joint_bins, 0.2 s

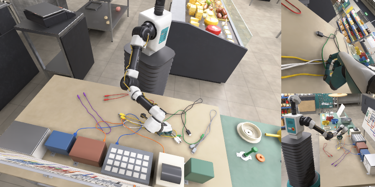R joints 25 44 74 78 -89 -92, 476 -441 6, 20 -3 -98, 17 99 1, 0, tips 20 39 107, 23 52 109, 6 43 70, -10 40 62, -21 39 56. Torso joints 328. Base. Camera 619 -914 910, -40 52 -75, 75 66 7

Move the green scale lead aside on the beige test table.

128 128 128 128 128 128 1 128 128 128 128 128 128 128 128 127 128 128 127 128 128 128 128 128 128 128
